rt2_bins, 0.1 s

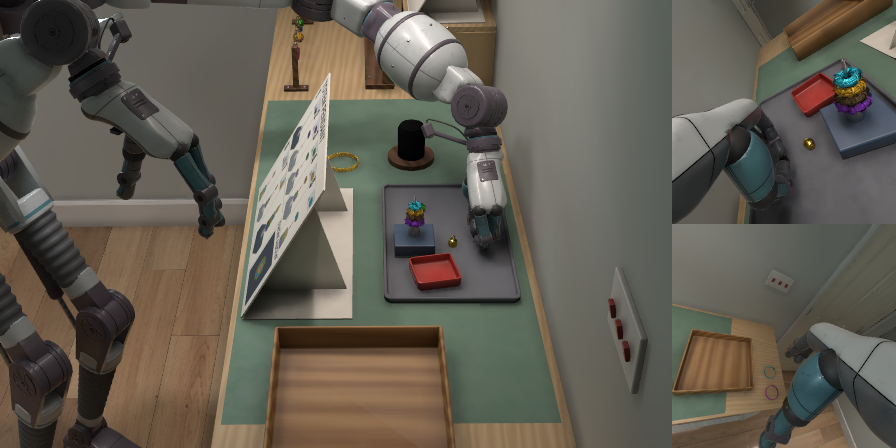R 729 -329 420, 0 0 -100, 100 0 0, 119, tips 21 -14 152, 30 130 154, 6 130 155. L 885 336 9, 0 1 -100, -66 75 0, 2, tips 24 -40 133, 27 -70 135, 9 -55 82. Base. Camera 1518 -1173 1150, -44 70 -56, 85 52 -2

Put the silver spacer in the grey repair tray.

0 128 128 128 128 128 128 0 128 128 128 128 128 128 128 128 128 128 128 128 128 128 128 249 127 129 128 128 127 127 128 128 128 128 128 128
